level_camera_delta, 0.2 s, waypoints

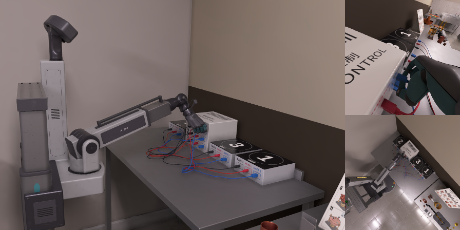R 190 561 1861, 30 91 30, 54 9 -84, 0, tips 16 35 104, 19 60 104, 7 33 70, -8 28 63, -17 31 56. Base. Camera 683, 1 24 97, 100 -3 0

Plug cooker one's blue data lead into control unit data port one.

R500501500499499500500t501506497i501494497m500500500r500500499l501500501 B500500500
